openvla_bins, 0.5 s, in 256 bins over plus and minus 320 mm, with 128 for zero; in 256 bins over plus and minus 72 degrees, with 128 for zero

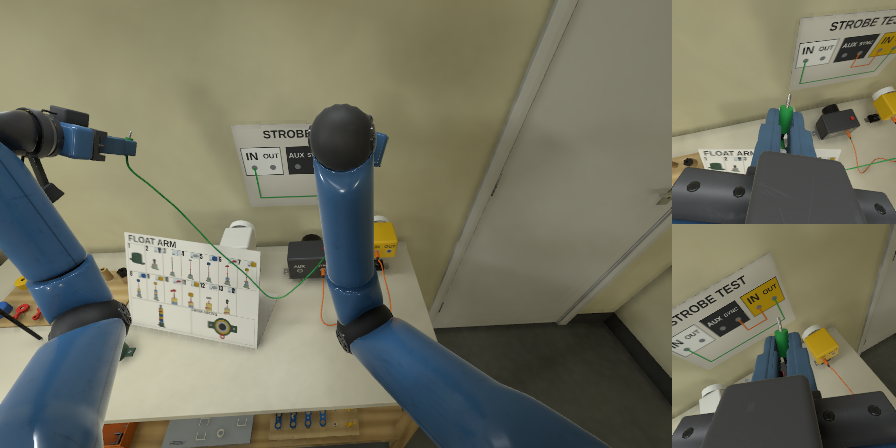R 49 -147 547, 19 -21 96, 95 29 -12, 12. L -409 -149 550, 21 -13 97, 95 26 -17, 12. Base. Camera 841, 0 -74 -67

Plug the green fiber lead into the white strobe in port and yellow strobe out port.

177 97 130 133 122 106 1 145 94 133 135 119 108 0 128 128 128
